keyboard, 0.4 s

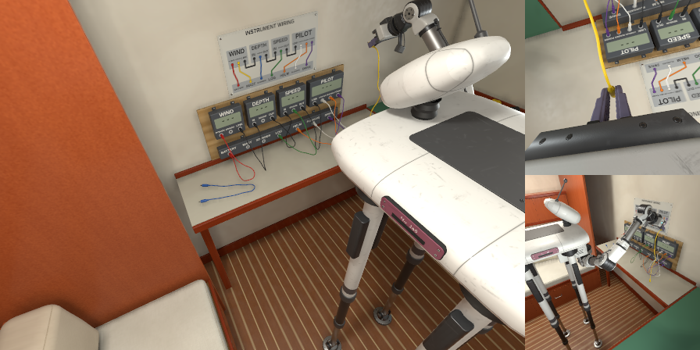R 407 420 1173, -32 65 69, -91 0 -42, 12. Base. Camera 1705, -7 68 73, 99 11 0

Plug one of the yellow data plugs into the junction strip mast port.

> x12
